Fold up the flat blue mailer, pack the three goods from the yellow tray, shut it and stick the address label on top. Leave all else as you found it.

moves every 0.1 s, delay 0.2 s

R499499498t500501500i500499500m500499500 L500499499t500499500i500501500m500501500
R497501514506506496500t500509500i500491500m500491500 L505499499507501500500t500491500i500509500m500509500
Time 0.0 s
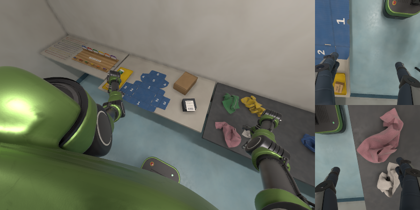C560 R657714299500600500545500589126t500425646i512574647m488574647e605626261 L410713385500600500455500411126t500575645i512426647m488426647e438640318 E526559

R493503538514515490500t500512500i500488500m500488500 L514498500518504501500t500488500i500512500m500512500
R488504563523525486500t500511500i500489500m500489500 L528496501529503500500t500489500i500511500m500511500
R481500579529534485500t500510499i500490499m500490499 L546492503536496498500t500489500i500511500m500511500
R472493586533542488500t500511500i500489500m500489500 L564487505538487493500t500489500i500511500m500511500
R463485587535547495500t500511500i500489500m500489500 L579484508533477487500t500489500i500511500m500511500
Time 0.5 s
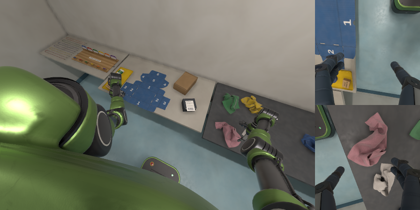C560 R656715311511599513557483580107t500437646i512561647m488561647e602629260 L414713386500598518453516413107t500563646i512438647m488438647e441646309 E526559

R453477584535551503500t500512500i500488500m500488500 L587482511526471481500t500489500i500511500m500511500
R443471577534552512500t500511500i500489500m500489500 L591481513518468477500t500489500i500511500m500511500
R434466568532551520500t500511500i500489500m500489500 L593481514511467474500t500489500i500511500m500511500
R426462558529548528500t500511500i500488500m500488500 L594480515505467473500t500489500i500511500m500511500
R421458548526544535500t500512500i500488500m500488500 L594480514501467471500t500489500i500512500m500512500
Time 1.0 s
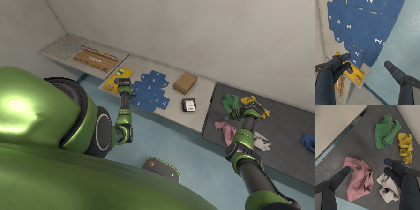C560 R641708344532587539589459519074t500454646i512545647m488545647e588639259 L444707391504584554487554417075t500547646i512455647m488455647e450656290 E526559

R417455538523539540500t500505500i500497500m500497500 L595480515500467469500i500507500m500507500
R424459528519532539500t500511498i500492499m500492499 L595481514499467467500t500493499i500505499m500505499
R446470517513521529500t500505500i500495500m500495500 L595481515496467466500t500498500i500502500m500502500
R469483508t500510498i500491499m500491499 L595481515493467464500t500494499i500505499m500505499
Rt500500501i500499500m500499500 L595481516488469463500t500484496i500513498m500513498
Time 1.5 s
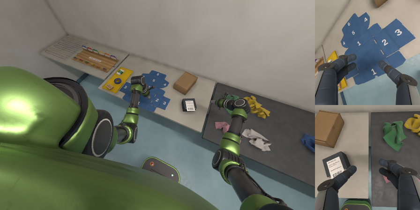C560 R613693362519584551592503461047t500468645i512533647m488533647e575648252 L480700397510580559543550425049t500533646i512467647m488467647e455655291 E526559

Ri500500501 L595481517482470462500t500499500i500501500m500501500
Rt500497501i500502500m500502500 L594480518477473461500t500502501i500500501m500500501
L583482516476477465500t500507502i500496501m500496501
L557487510482485475500
L530492505
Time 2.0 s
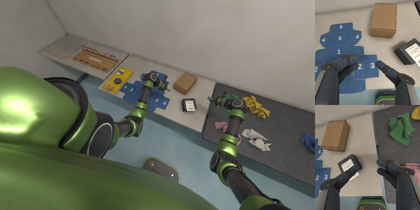C560 R607691364514583553588514455042t500470646i512529647m488530646e572649250 L516693403526582551584507446040t500529645i512471646m488471646e462652299 E526559

hold
L503497500
L501498500500499499500
L500499500
hold
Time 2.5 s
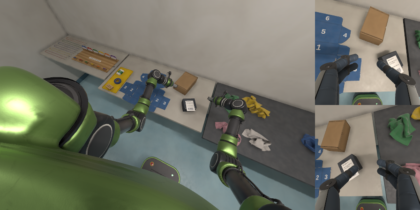C560 R607691363514583553589514456043t500470646i512530646m488530646e572650250 L527691404535583543588486455043t500530646i512471647m488471647e466648305 E526559

hold
hold
hold
R499498498 L499498498
hold
hold
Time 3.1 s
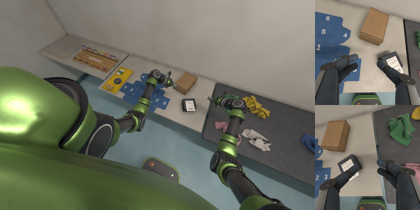C560 R607691363514583553589514456043t500470646i512530646m488530646e572649250 L527691405535583543589486456043t500530646i512471647m488471647e466648305 E526559

L499499498
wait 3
L500499499
E488496
E469489
E453484
E455484
